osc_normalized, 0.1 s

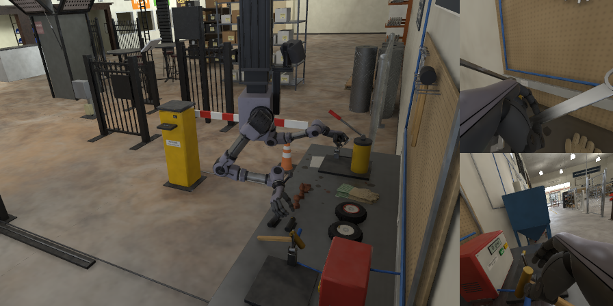R 211 -426 252, 62 -45 -65, -51 -85 10, 38, tips 15 20 125, 23 73 125, 5 74 125, -13 74 122, -34 74 109. L 527 332 292, 49 -43 -76, -80 -56 -20, 6, tips 14 -30 109, 22 -57 111, 5 -45 63, -12 -43 55, -28 -40 50. Base. Camera 266 -1780 1196, -22 88 -42, 97 22 -5

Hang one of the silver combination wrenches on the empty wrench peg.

[-0.043, -0.016, -0.113, 0.037, 0.041, -0.034, 0.21, 0.000, 0.000, 0.000, 0.000, 0.000, 0.000, 0.000, 0.000, 0.000, 0.000, 0.000, 0.000, 0.000, 0.000, 0.000, 0.000, 0.000, 0.000, 0.000, 0.000, 0.000, 1.00, 0.000, 0.000, 0.000, 0.000, 0.000, 0.000, 0.000, 0.000, 0.000, 0.000, 0.000, 0.000, 0.000, 0.000, 0.000, 0.000, 0.000, 0.000]
